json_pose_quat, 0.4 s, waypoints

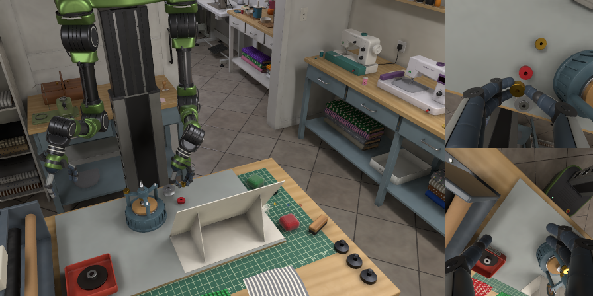R 441 -420 1071, -1 0 -100, -68 73 1, 90, tips 0 -54 146, 12 53 146, -12 53 147. L 476 43 951, 0 1 -100, 23 -97 -1, 16, tips 0 16 144, 12 -16 146, -12 -16 147. Base. Camera 1696 -336 1971, -76 35 -55, 42 91 0
{"right": {"position": [0.441, -0.420, 1.071], "rotation": [0.004, 0.365, -0.931, -0.003], "gripper": 0.090, "thumb": [0.000, -0.054, 0.146], "index": [0.012, 0.053, 0.146], "middle": [-0.012, 0.053, 0.147]}, "left": {"position": [0.476, 0.043, 0.951], "rotation": [0.005, -0.993, -0.115, 0.000], "gripper": 0.016, "thumb": [0.000, 0.016, 0.144], "index": [0.012, -0.016, 0.146], "middle": [-0.012, -0.016, 0.147]}, "base": [0.000, 0.000, 0.000]}

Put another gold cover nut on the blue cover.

{"right": {"rotation": [0.003, 0.365, -0.931, -0.003], "index": [0.012, 0.052, 0.146]}, "left": {"position": [0.478, -0.039, 1.021], "rotation": [0.000, -0.959, -0.283, -0.001], "gripper": 0.001, "thumb": [0.000, 0.008, 0.141], "index": [0.012, -0.007, 0.143], "middle": [-0.012, -0.008, 0.144]}}
